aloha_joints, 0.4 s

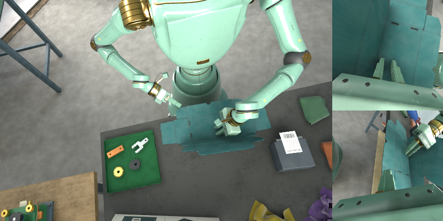R joints -26 45 -11 135 65 -41 -89, 306 -157 35, 48 68 -56, 63 19 76, 0. L joints 60 20 -72 90 91 -83 -9, 466 -10 18, -2 -43 -90, -100 6 0, 20. Torso joints 296. Base. Camera 737 -170 941, -42 -5 -91, 18 97 -14
[1.052, 0.354, -1.251, 1.564, 1.591, -1.454, -0.151, 0.18, -0.455, 0.780, -0.186, 2.363, 1.134, -0.716, -1.546, 0.00, 0.296, 0.000, 0.000, 0.000]

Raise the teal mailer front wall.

[1.038, 0.346, -1.256, 1.540, 1.575, -1.441, -0.169, 0.18, -0.453, 0.608, -0.410, 2.289, 0.870, -0.577, -1.962, 0.00, 0.294, 0.000, 0.000, 0.000]
